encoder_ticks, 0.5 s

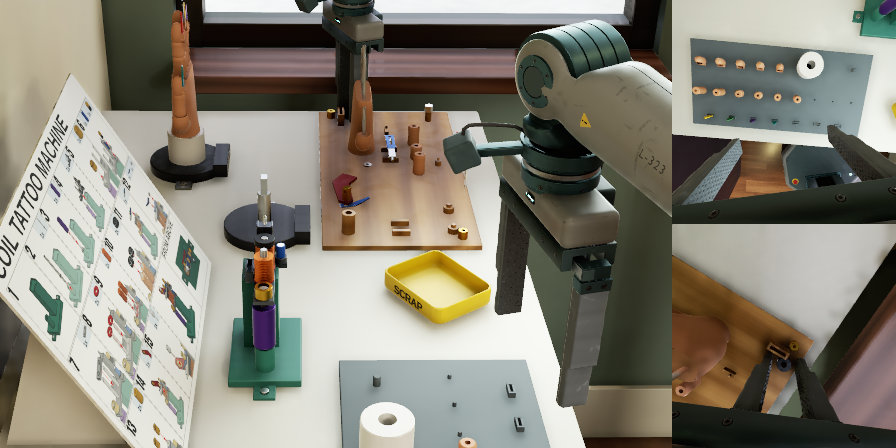R joints 45 81 -67 88 84 -68 -3, 462 -658 22, 0 0 -100, 16 -99 0, 35. L joints 73 42 -73 118 81 -101 73, 528 194 178, 0 0 -100, 0 -100 0, 128. Torso joints 755. Base. Camera 914 925 767, -23 -83 -50, -97 25 1
2559,2971,1285,3044,3006,1274,2011,35,2877,2527,1221,3390,2972,901,2880,128,755,0,0,2048

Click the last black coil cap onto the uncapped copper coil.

2559,2971,1285,3043,3007,1275,2010,0,2877,2527,1221,3389,2972,901,2880,128,755,0,0,2048
